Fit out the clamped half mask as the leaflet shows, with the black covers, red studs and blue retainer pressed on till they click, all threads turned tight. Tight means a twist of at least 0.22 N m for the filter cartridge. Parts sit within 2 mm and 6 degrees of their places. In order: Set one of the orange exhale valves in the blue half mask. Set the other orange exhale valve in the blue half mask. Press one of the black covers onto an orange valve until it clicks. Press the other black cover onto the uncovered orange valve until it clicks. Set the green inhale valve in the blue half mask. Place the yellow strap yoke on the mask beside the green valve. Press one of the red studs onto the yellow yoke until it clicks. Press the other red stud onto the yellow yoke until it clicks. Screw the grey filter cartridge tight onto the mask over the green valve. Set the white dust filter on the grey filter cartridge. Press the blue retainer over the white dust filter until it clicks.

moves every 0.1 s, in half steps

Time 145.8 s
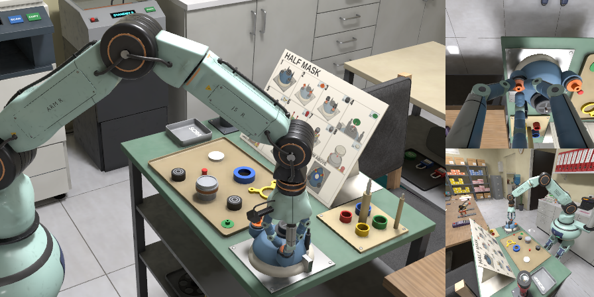C531 R539700490502600504496496600020t500482647i515509647m485509647e463596501

hold
Ri501501500
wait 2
R503500499
hold
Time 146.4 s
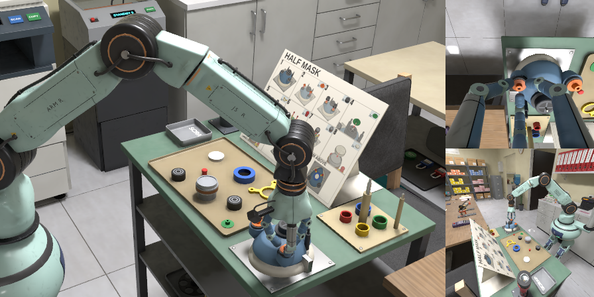C531 R540700490502600504496496600024t500480647i517510646m483510647e463596501

hold
R501500498
hold
hold
R500484500t500488500i511506500m490506500
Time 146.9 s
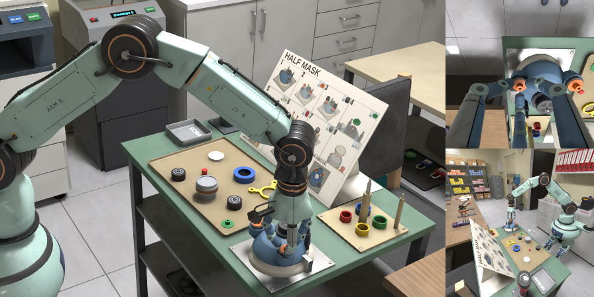C531 R540700490502600504496496600024t500480647i517510646m483510647e463596501

R498470506501500498500t500487500m489506500
R482468526500500489500
R463476550499500478500
R448484573499502472500i502501500
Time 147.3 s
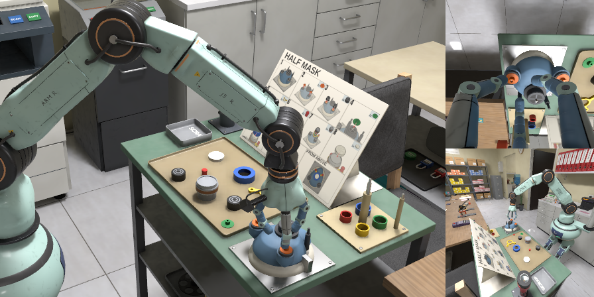C531 R536694495511599504496497600048t500468647i527516646m472516647e456588504

R440492585503502469500
R434498589504500470500
R434500589505500474500
R437504588507498481500
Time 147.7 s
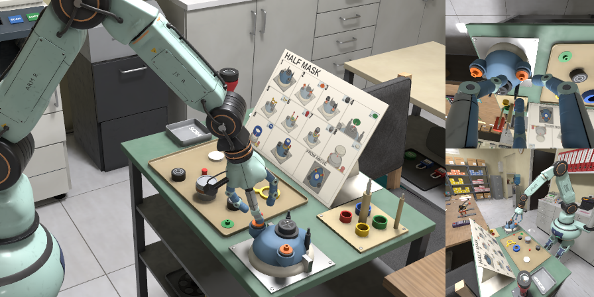C531 R523693514532595506496496600049t500467647i528516646m472516647e439576512

R437506588508498488500
R439508588508498494500
R438508590509498499500
R440510589509498505500
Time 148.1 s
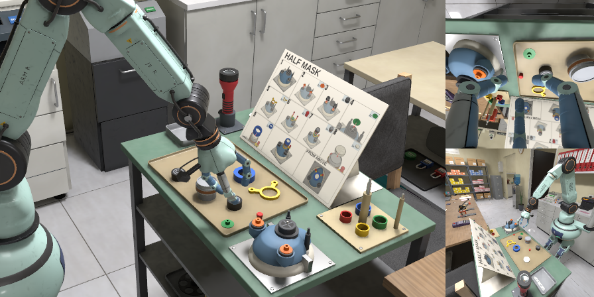C531 R510695533538592511494490599049t500467647i528516646m472516647e430572517

R440512591507498509500
R440512589506498508500
R440512589505498510500
R440516589503498516500
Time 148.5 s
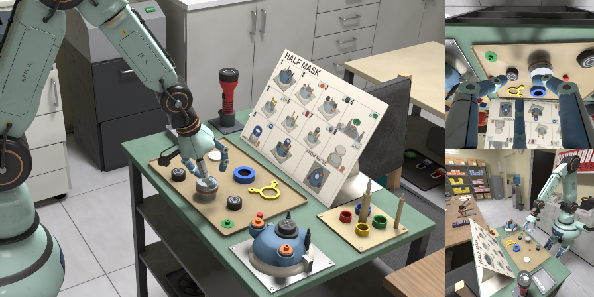C531 R496697552532593515494486599049t500467647i528516646m472516647e427571521

R442520592499498521500
R442524592492498527500
R445526589489500530500
R450528580485500529500
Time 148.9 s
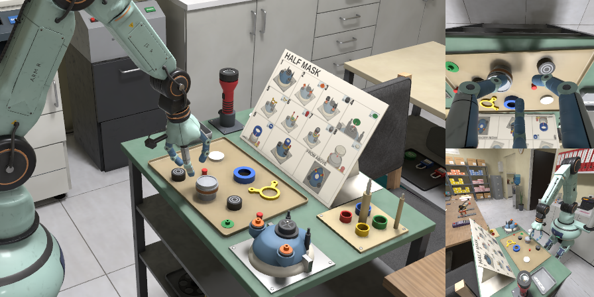C531 R485702569518598511495489599049t500467647i528516646m472516647e429575530

R460530564484500526500
R473532546489498519500
R486530527493500513500
R494518511495500507500
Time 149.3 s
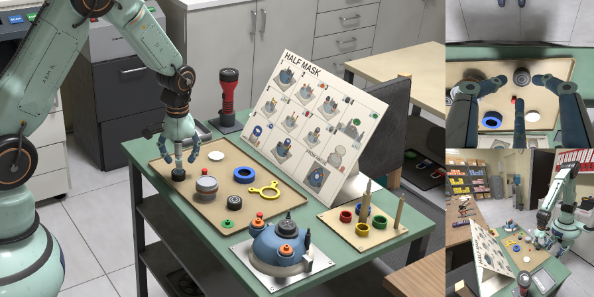C531 R477708581502600501496499600049t500467647i528516646m472516647e435582540

hold
R500500500
hold
R500502500
R500514500
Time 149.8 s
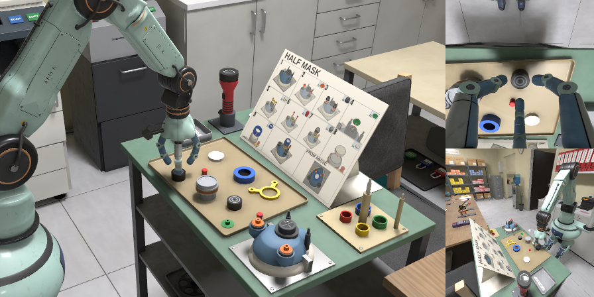C531 R476710582500600500496500600049t500467647i528516646m472516647e435582541

R497526501
R497530501
R500526500
R500520500
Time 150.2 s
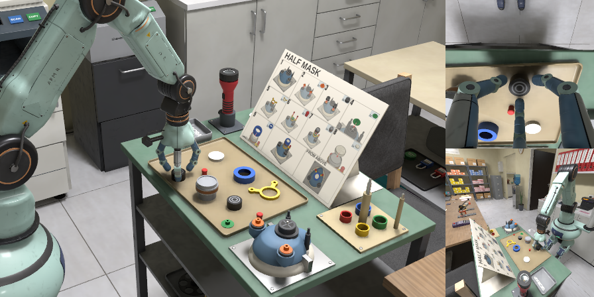C531 R476715582500600500496500600049t500467647i528516646m472516647e438585544

R500514500
R500508500
hold
hold
R500500500t500505500i496498500m504498500
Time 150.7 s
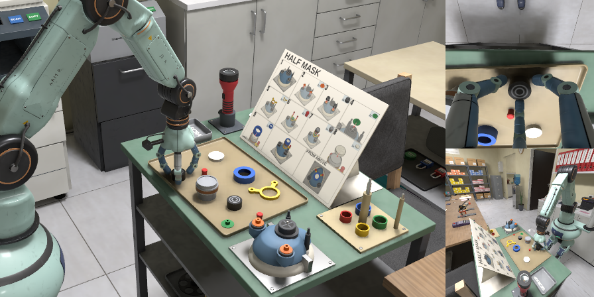C531 R476717582500600500496500600049t500467647i528516646m472516647e439586544

hold
Rt500505500i496498500m504498500
Rt500505500i496498500m504498500
Rt500505500i496498500m504498500
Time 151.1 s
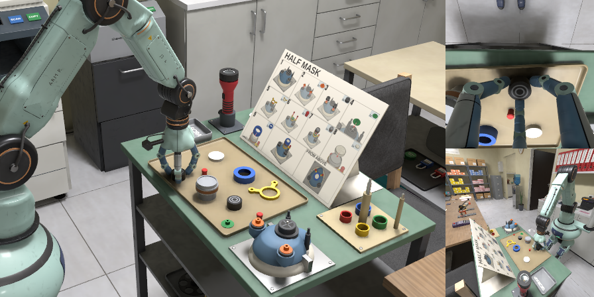C531 R476717582500600500496500600039t500473647i524514647m476514647e439586544

Rt500505500i496498500m504498500
Rt500501500i499499500m501499500
Rt500512495i485491493m515491493
Rt500524488i471483482m529483482
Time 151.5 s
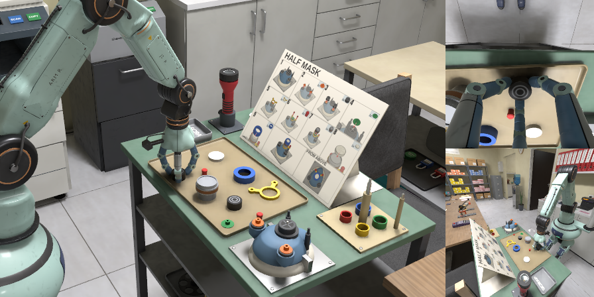C531 R476717582500600500496500600034t500476647i522513646m479512646e439586544

Rt500531481i463478472m537479472
Rt500530482
Rm535480474
hold
Rt500528484
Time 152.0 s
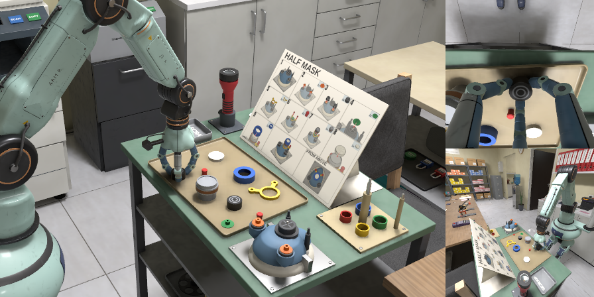C531 R476717582500600500496500600032t500478645i521514646m480512646e439586544

hold
R500492500
R501476498503500499500
R506460489507500492500
R516448472515500482500
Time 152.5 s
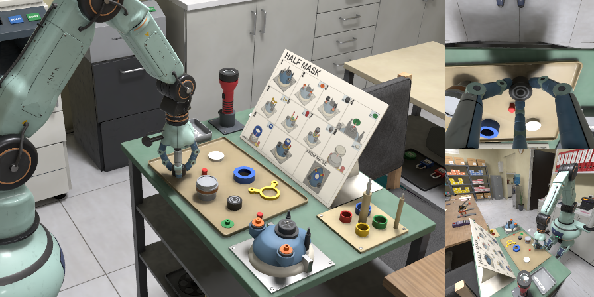C531 R477713581503600503496498600032t500478645i521514646m480512646e436583541

R528446453520500475500
R540450436519500471500
R548458426515500471500
R554464420509502476500
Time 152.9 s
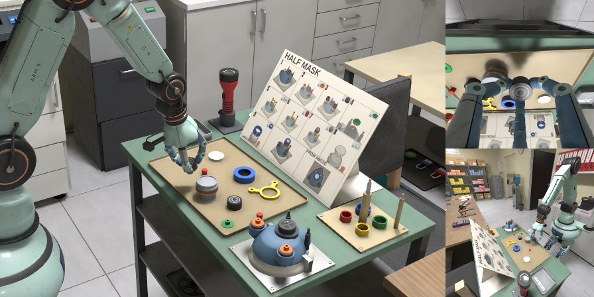C531 R484703571520597515495486599032t500478645i521514646m480512646e428573528

R561468413501502479500
R561472412497502486500
R564474410493502489500
R563478412492502493500
